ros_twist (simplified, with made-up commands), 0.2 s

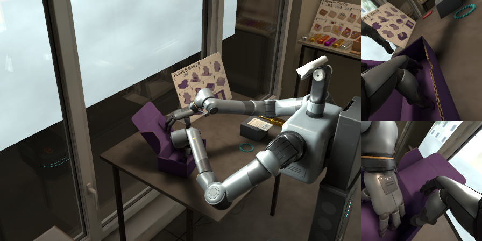R 659 100 129, 14 14 -98, 70 69 20, 73, tips 17 2 124, 28 91 125, 6 92 125, -16 88 121. L 578 135 17, 3 -2 -100, -43 90 -3, 93, tips 16 8 123, 29 -102 125, 6 -102 125, -17 -101 121. Camera -402 1477 1263, 51 -68 -53, -80 -60 0

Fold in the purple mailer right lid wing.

right_twist: {linear: {x: -0.083, y: -0.010, z: 0.019}, angular: {x: -0.04, y: 0.04, z: 0.08}}
right_gripper: {position: 0.073}
right_thumb: {thumb_x: 0.000, thumb_y: 0.000, thumb_z: 0.000}
right_index: {index_x: 0.000, index_y: 0.000, index_z: 0.000}
right_middle: {middle_x: 0.000, middle_y: 0.000, middle_z: 0.000}
right_ring: {ring_x: 0.000, ring_y: 0.008, ring_z: 0.002}
left_twist: {linear: {x: 0.000, y: 0.000, z: 0.000}, angular: {x: 0.00, y: 0.00, z: 0.00}}
left_gripper: {position: 0.079}
left_thumb: {thumb_x: 0.000, thumb_y: 0.000, thumb_z: 0.000}
left_index: {index_x: 0.000, index_y: 0.000, index_z: 0.000}
left_middle: {middle_x: 0.000, middle_y: 0.000, middle_z: 0.000}
left_ring: {ring_x: 0.000, ring_y: 0.000, ring_z: 0.000}
